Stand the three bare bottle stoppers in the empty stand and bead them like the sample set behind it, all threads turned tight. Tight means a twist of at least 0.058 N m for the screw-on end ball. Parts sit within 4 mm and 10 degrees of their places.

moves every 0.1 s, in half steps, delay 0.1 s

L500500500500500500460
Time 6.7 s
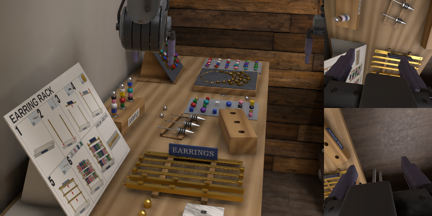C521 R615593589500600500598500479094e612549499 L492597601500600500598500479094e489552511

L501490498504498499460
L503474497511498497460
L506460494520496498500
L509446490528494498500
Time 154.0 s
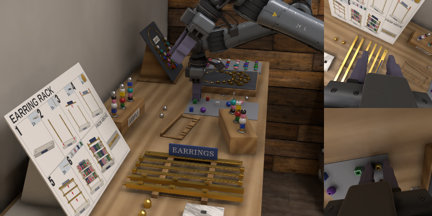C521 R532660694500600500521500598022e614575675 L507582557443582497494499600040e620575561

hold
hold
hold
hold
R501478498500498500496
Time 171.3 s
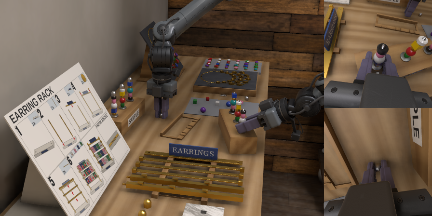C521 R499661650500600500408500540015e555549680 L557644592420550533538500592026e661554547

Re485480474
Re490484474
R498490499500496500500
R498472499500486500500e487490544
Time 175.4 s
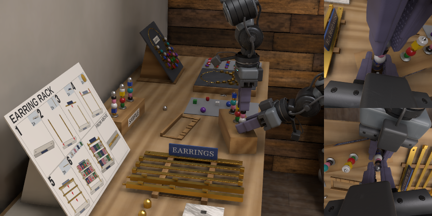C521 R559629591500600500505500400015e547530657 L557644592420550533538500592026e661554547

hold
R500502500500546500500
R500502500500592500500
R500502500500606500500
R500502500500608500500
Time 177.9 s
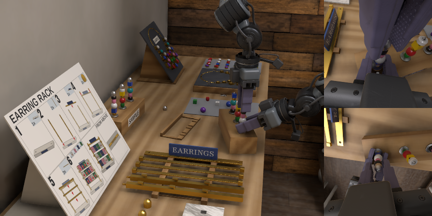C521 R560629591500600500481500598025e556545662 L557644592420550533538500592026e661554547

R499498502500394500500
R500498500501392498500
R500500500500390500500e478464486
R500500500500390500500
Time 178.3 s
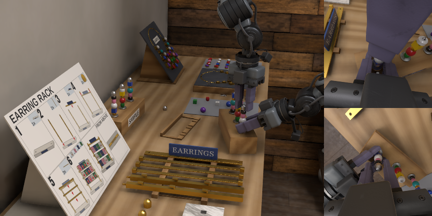C521 R560629591500600500416500554025e552540661 L557644592420550533538500592026e661554547

R500498500500390500500
R500498500500390500500
R499498502500390500500
R500498500500392500500
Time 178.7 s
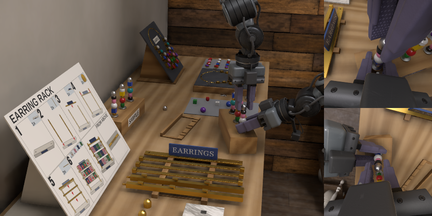C521 R559628591500600500404500472025e548532658 L557644592420550533538500592026e661554547

R500500500500392500500e493480490
R500500500500390500500e499496497
R500500500500390500500e502502501
R499500502500390500500e500498500
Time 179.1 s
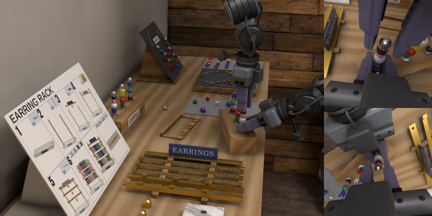C521 R560628591500600500457500410025e546528656 L557644592420550533538500592026e661554547

R499500502500390500500e499500502
R500500500500392500500e500502500
R500500500500392500500e500502500
R500500500500390500500e500498500
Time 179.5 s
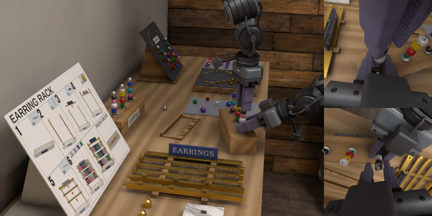C521 R559628591500600500539500408025e546528656 L557644592420550533538500592026e661554547

R500500500500390500500e500498500
R500500500500390500500e500502500
R500500500500390500500e501504503
R500500500500390500500e499498502
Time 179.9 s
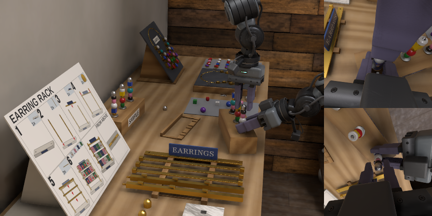C521 R559628591500600500595500468025e547528656 L557644592420550533538500592026e661554547

R500500500500390500500e500498500
R500500500500390500500e499500502
R499500502500390500500e499502502
R499500502500394500500e496494498
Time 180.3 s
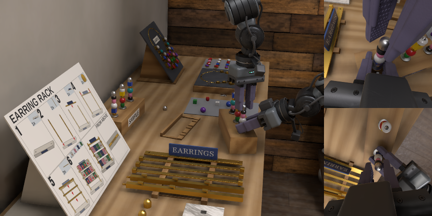C521 R559628591500600500587500550025e547528656 L557644592420550533538500592026e661554547

R500500500500418500500
R500500500500448500475
R500500500500474500500
hold
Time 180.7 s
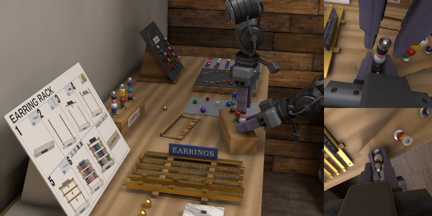C521 R559628591500600500548500588025e546525655 L557644592420550533538500592026e661554547

hold
hold
hold
hold
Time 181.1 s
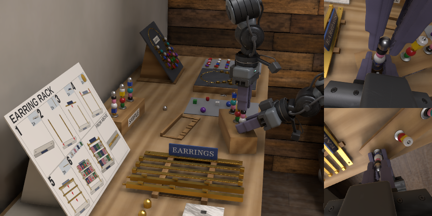C521 R559628591500600500547500588014e545525654 L557644592420550533538500592026e661554547

hold
R500500500500546500500
R500500500500594500500
R500500500500608500500
R500500500500608500500
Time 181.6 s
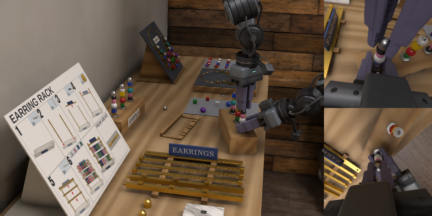C521 R559628591500600500582500558014e547528656 L557644592420550533538500592026e661554547

R500502500500610500500
R500502500500610500500
R500500500500610500500
R500500500500610500500
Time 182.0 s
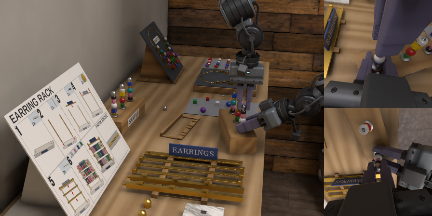C521 R559628591500600500597500478014e550536659 L557644592420550533538500592026e661554547

R500502500500610500500e512518508
R500502500500608500500e501502503
R500500500500610500500e503504503
R500500500500610500500e504504502
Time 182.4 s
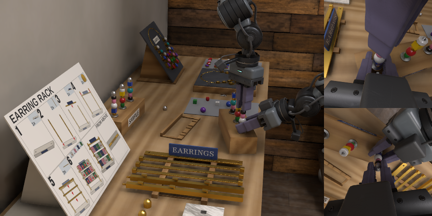C521 R559628591500600500548500412014e552540660 L557644592420550533538500592026e661554547

R500502500500608500500e498496499
R500502500500610500500e498498499
R500502500500610500500e500502500
R499502502500610500500e498498499
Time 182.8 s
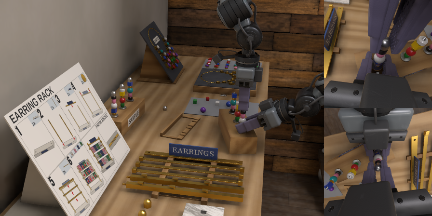C521 R559628591500600500466500406014e553540661 L557644592420550533538500592026e661554547

R499502502500610500500e502502501
R499502502502610501500e503504499
R502502501502610501500e501500498
R501502503500610500500e500500500
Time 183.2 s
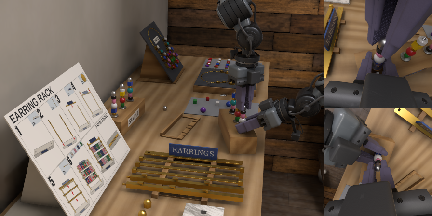C521 R559628591500600500404500473014e553540661 L557644592420550533538500592026e661554547

R501502503500610500500e501500503
R501502503500610500500e500502500
R502502501500610500500e502504501
R502502501501610498500e502502501
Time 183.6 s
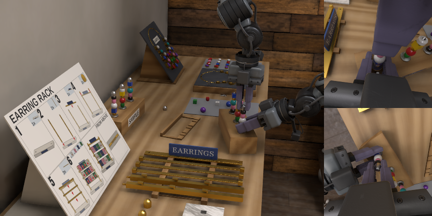C521 R559628591500600500411500545014e553540661 L557644592420550533538500592026e661554547

R502502501501608498500
R502502501500604500500
R502502501500582500500e513518506
R499502502500554500510
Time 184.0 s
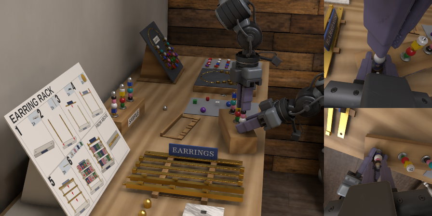C521 R559628591500600500470500596014e555544662 L557644592420550533538500592026e661554547

R500502500500526500500
R502502501500508500500
hold
R500500500500492500500
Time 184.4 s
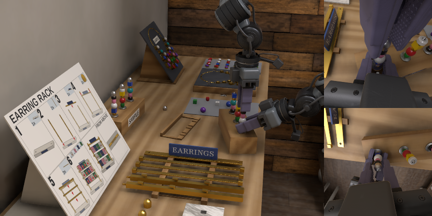C521 R560629591500600500488500599024e556545662 L557644592420550533538500592026e661554547

R498498499500452500500
R498498499500410500500
R500500500500394500500
R499500502500392500500
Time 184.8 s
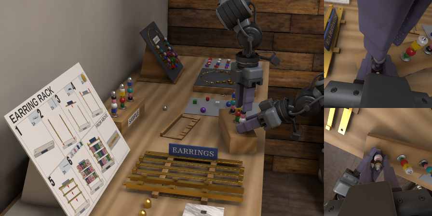C521 R559629591500600500445500583024e554543661 L557644592420550533538500592026e661554547

R499500502500390500500e479464488
R500500500500390500500
R500500500501390498500
R502500501501390498500
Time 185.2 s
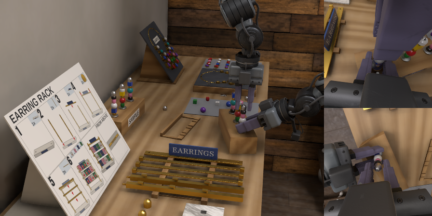C521 R559629591500600500401500514024e550535659 L557644592420550533538500592026e661554547

R500500500500390500500e484462482
R500500500500390500500e490476489
R499498502500392500500e497492497
R502500501500392500500e498494499
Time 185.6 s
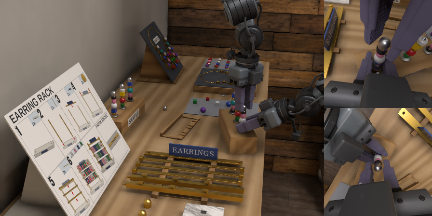C521 R559629591500600500424500435024e547529656 L557644592420550533538500592026e661554547

R500500500500390500500e500500500
R500500500500390500500e501504503
R500500500500390500500e499500502
R500500500500390500500e498496499
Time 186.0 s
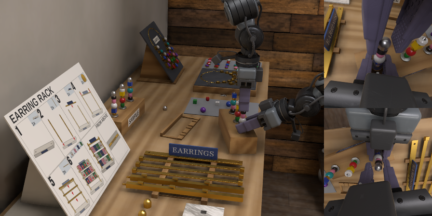C521 R559629591500600500498500400024e547528656 L557644592420550533538500592026e661554547

R500500500500390500500e500498500
R500500500500390500500e501504503
R500500500500390500500e501502503
R499500502500390500500e498496499
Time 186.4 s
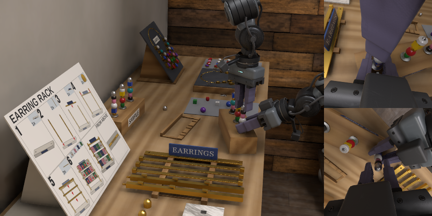C521 R559629591500600500574500432024e547528656 L557644592420550533538500592026e661554547

R499500502500390500500e498498499
R500500500500390500500e501504503
R500500500500392500500e501502503
R500500500500390500500e498496499
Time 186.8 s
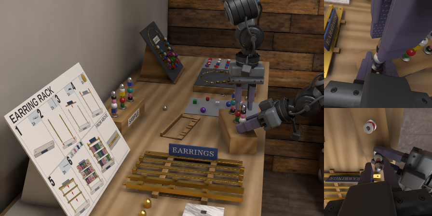C521 R559628591500600500599500510024e547528656 L557644592420550533538500592026e661554547

R500500500500390500500e498498499
R500500500500394500500e500500500
R500500500500418500500e502502501
R500500500500446500476
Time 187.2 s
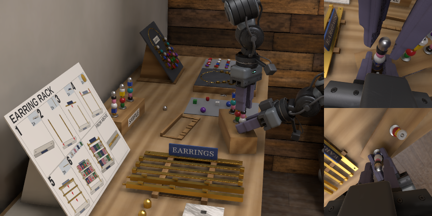C521 R559629591500600500562500579024e547528656 L557644592420550533538500592026e661554547

R500500500500474500500
hold
hold
hold
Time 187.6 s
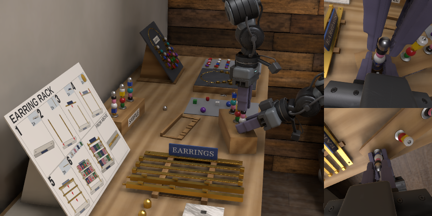C521 R559629591500600500547500588015e546527655 L557644592420550533538500592026e661554547

R499500502
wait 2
R499500502500546500500
R499500502501594498500
R500502500501608498500
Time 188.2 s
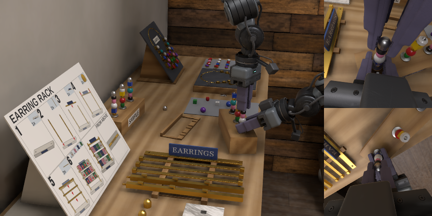C521 R559628591500600499568501574015e547528656 L557644592420550533538500592026e661554547

R502502501500608500500
R502500501500610500500
R502500501500610500500
R502502501500608500500
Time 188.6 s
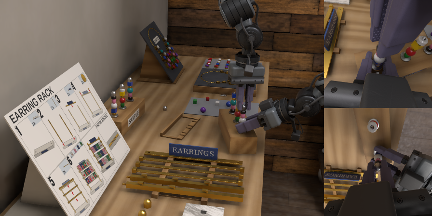C521 R559629591500600500600500498015e550536660 L557644592420550533538500592026e661554547

R502502501501608498500e512520503
R502502501501610498500e504508500
R502502501500610500500e504506502
R502502501500610500500e500500500
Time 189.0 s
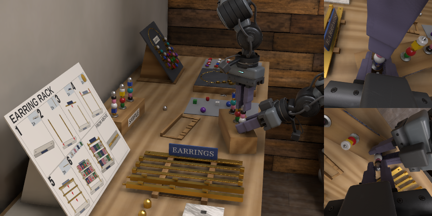C521 R559629591500600500565500424015e553541661 L557644592420550533538500592026e661554547

R502502501500610500500e498496499
R502502501500610500500e500500500
R502502501500610500500e502502501
R502502501500610500500e502502501
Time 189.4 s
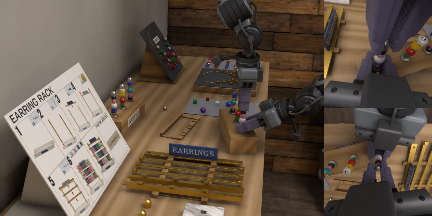C521 R559629591499600500486500401015e553541661 L557644592420550533538500592026e661554547

R500502500500610500500e502502501
R500502500501610498500e500500500
R500502500500610500500e497498501
R500502500500610500500e501502503
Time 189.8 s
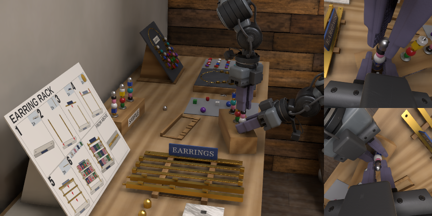C521 R559629591500600500417500445015e553541661 L557644592420550533538500592026e661554547

R500502500500610500500e501500503
R500502500500610500500e501500503
R500502500500610500500e501504503
R500502500500610500500e499500502
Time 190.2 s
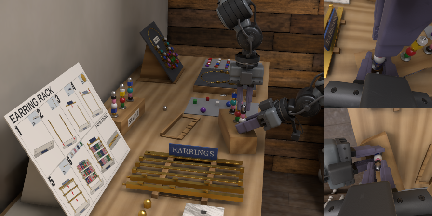C521 R559629591500600500403500526015e553541661 L557644592420550533538500592026e661554547

R500502500500610500500
R500502500500610500500
R500502500500604500500e518524508
R500502500500580500500
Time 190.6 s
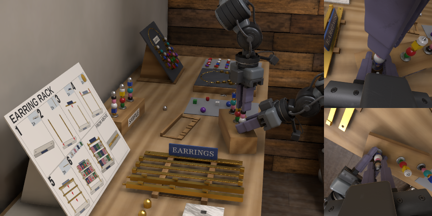C521 R559629591500600500455500589015e555544662 L557644592420550533538500592026e661554547

R500502500500554500510
R500502500500528500509
hold
hold
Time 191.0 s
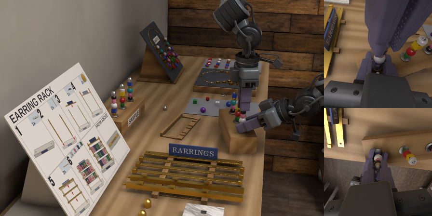C521 R559629591500600500488500599015e558547662 L557644592420550533538500592026e661554547

hold
hold
R500500500500492500500
R499500502500452500500
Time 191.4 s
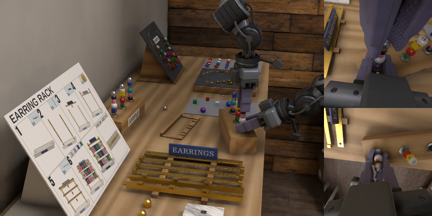C521 R559629591500600500487500599024e558547662 L557644592420550533538500592026e661554547

R500498500500412500500
R500498500500394500500
R500500500500390500500e475466493
R500500500500390500500
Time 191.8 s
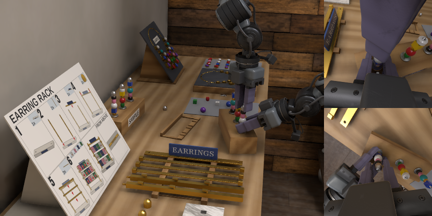C521 R559629591500600500429500570024e555543661 L557644592420550533538500592026e661554547

R499500502500390500500
R502500501501390498500
R500498500501390498500
R500498500500390500500e481460485
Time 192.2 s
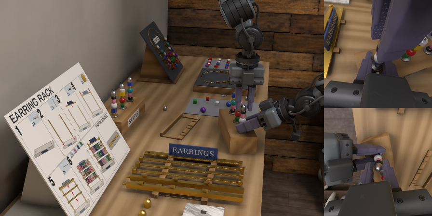C521 R560629591500600500400500493024e550536659 L557644592420550533538500592026e661554547

R500500500500390500500
R500500500500392500500e491476490
R500500500500392500500e497488497
R501500503500390500500e498496499
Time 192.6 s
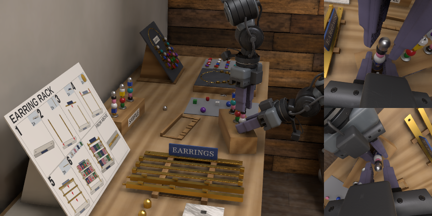C521 R559629591500600500439500421024e547529656 L557644592420550533538500592026e661554547

R500500500500390500500e499502502
R500500500500390500500e501504503
R500500500500390500500e500498500
R500500500500390500500e500498500
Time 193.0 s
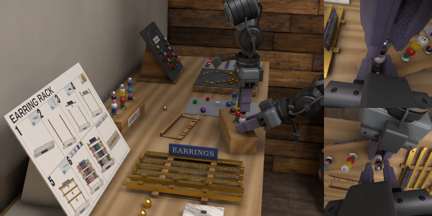C521 R559629591500600500519500402024e547528656 L557644592420550533538500592026e661554547

R500500500500390500500e499502502
R500500500500392500500e500502500
R500500500500390500500e501504503
R500500500500390500500e500500500
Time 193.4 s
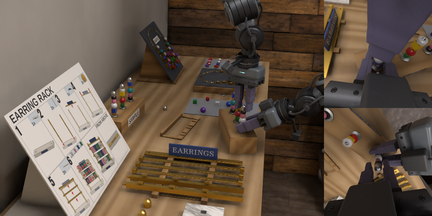C521 R559629591500600500591500459024e547528656 L557644592420550533538500592026e661554547

R499502502500390500500e498496499
R500500500500390500500e500500500
R500500500500390500500e501504503
R500500500500390500500e500500500
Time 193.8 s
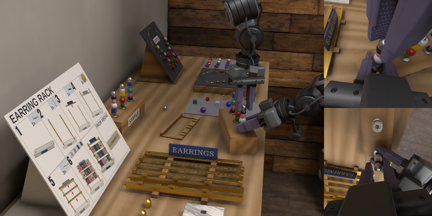C521 R559629591500600500595500531024e547528656 L557644592420550533538500592026e661554547

R499500502500394500500e500500500
R500500500500418500500
R500500500500448500476
R500498500500474500500
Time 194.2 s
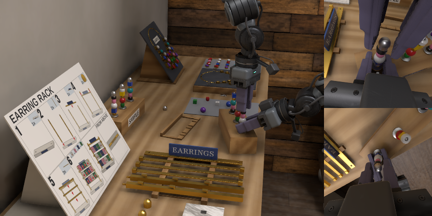C521 R559629591500600500553501585024e546527656 L557644592420550533538500592026e661554547

R499500502
hold
hold
hold
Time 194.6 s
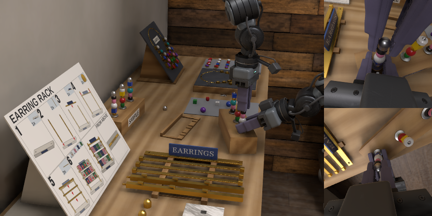C521 R559629591500600500547500588015e546526655 L557644592420550533538500592026e661554547

hold
hold
R500500500500546500500
R500500500500594500500
R500500500500608500500
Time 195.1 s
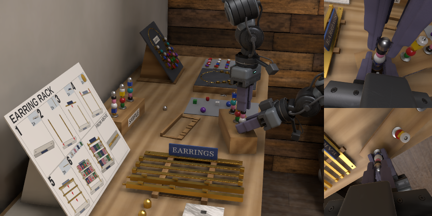C521 R559629591500600500568500574015e546528656 L557644592420550533538500592026e661554547

R500500500500608500500e519542517
R500500500500610500500
R502500501500610500500
R500500500500610500500
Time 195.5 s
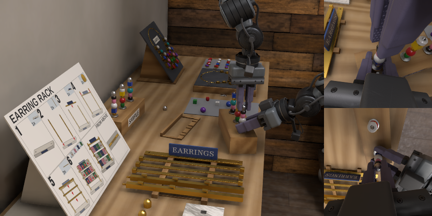C521 R559629591499600500600501499015e550536659 L557644592420550533538500592026e661554547

R500502500500610500500e514522508
R500502500500610500500e506510505
R500500500500610500500e501502503
R500500500500608500500e497496501
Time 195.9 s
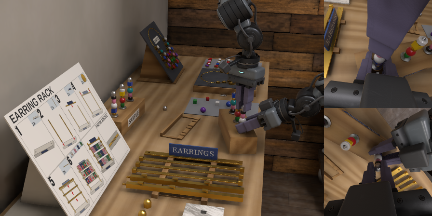C521 R559629591500600500565500424015e553541661 L557644592420550533538500592026e661554547

R500500500500608500500e501502503
R500500500500610500500e502502501
R502500501500610500500e498498499
R500500500500610500500e499500502
